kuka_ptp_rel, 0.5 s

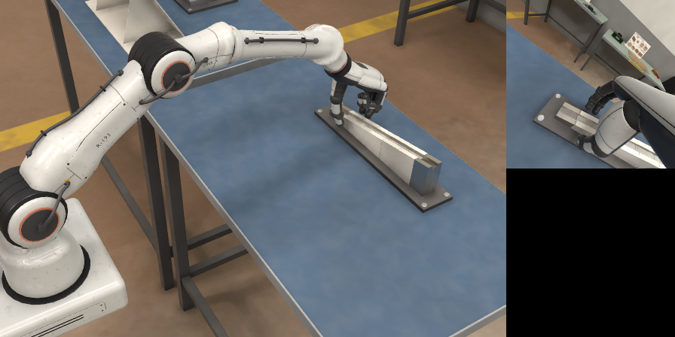R joints -7 53 56 -19 39 2, 899 104 49, 1 -1 -100, 100 0 1, 59, tips 21 26 176, 34 107 178, 10 107 178, -14 58 87, -31 56 79. Torso joints 537. Base. Camera -10 -939 1050, 38 65 -66, 86 -51 0

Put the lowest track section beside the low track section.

PTP_REL {A1 0.04, A2 -7.98, A3 2.47, A4 -0.73, A5 6.41, A6 -3.10}
GRIP(59.9)
SET_ring({ring_x 0.2, ring_y 0.9, ring_z 2.5})
SET_little({little_x -0.9, little_y 1.0, little_z 3.7})
